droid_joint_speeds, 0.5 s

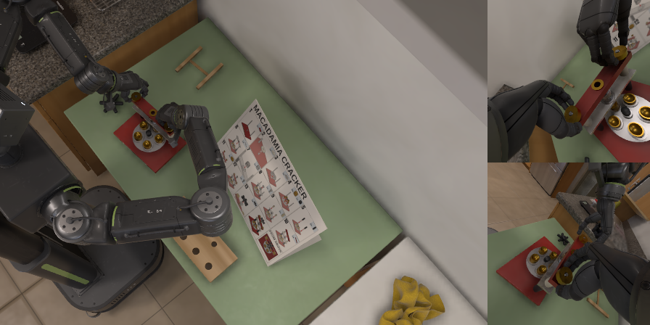R joints 99 43 -112 110 118 -45 -47, 432 -66 164, 0 -2 -100, -14 99 -2, 32, tips 12 17 105, 19 62 105, 5 62 105, -8 33 55, -18 33 50. L joints 100 41 -113 136 45 -72 95, 418 79 165, -1 -1 -100, -98 20 1, 32, tips 13 -17 104, 20 -61 105, 5 -61 105, -8 -34 54, -19 -34 48. Torso joints 741. Base. Camera 155 -612 1550, 25 21 -94, 74 -67 4

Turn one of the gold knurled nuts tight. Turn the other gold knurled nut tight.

[-0.03, -0.04, 0.04, -0.07, 0.07, -0.12, -0.18, 0.60, 0.000, 0.000, 0.000, 0.000, 0.000, 0.000, 0.000, 0.000, 0.000, 0.000, 0.000, 0.000, 0.000, 0.000, 0.000, 0.13, -0.11, -0.12, -0.01, 0.06, -0.03, 0.25, 0.61, -0.002, -0.001, 0.000, 0.000, 0.000, 0.000, 0.000, 0.000, 0.000, 0.000, 0.000, 0.000, 0.000, 0.001, 0.004, 0.000, 0.000, 0.000, 0.000]
